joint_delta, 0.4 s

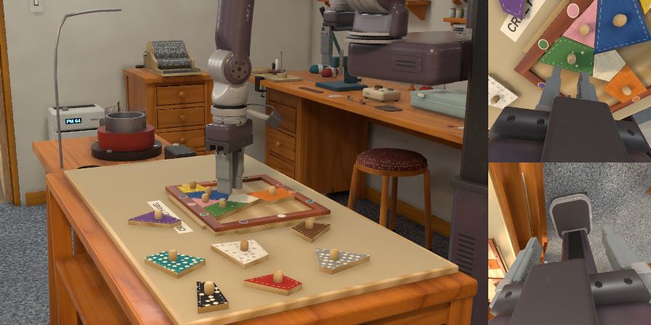R joints -29 18 17 116 0 29 29, 349 -26 1103, 0 0 -100, 0 -100 0, 94. L joints 81 44 31 98 1 7 -60, 116 526 918, 0 0 -100, 36 -93 0, 28. Torso joints 863. Base. Camera -832 1272 1281, 75 -61 -26, -63 -77 0

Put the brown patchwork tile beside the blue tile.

R499487532481500501501500 L657498452619490434353500 T503 B500500500
